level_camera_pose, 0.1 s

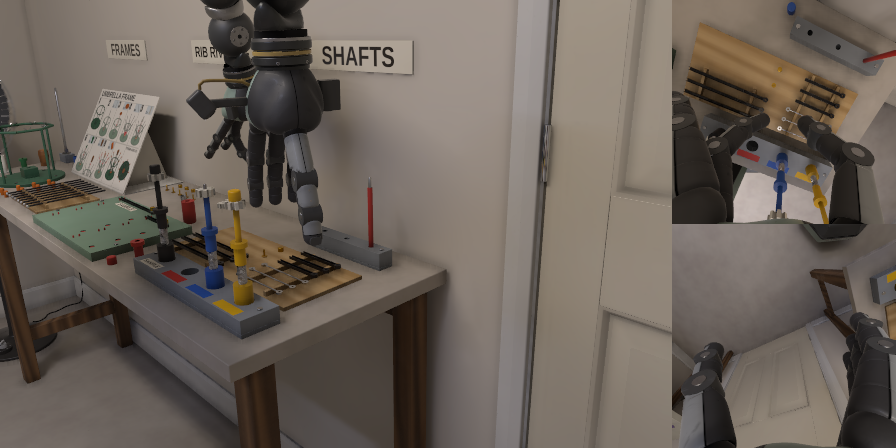R -55 191 633, 0 100 0, -33 0 94, 126, tips 0 -75 145, 23 74 147, 0 74 147, -23 74 147. L -151 243 1133, 10 97 24, 88 3 -48, 29, tips 0 24 145, 23 -97 134, 0 -23 147, -23 -101 131. Base. Camera 465, -1 32 95, 100 4 0
R486548408500600500467500594126t500500500i500500500m500500500r500500500 L462561533510597524588503452029t500500500i500500500m500500500r500500500 B500500500

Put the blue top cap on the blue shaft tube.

L468565544513594530588503454030t500501500i500497497m500499500r500497498
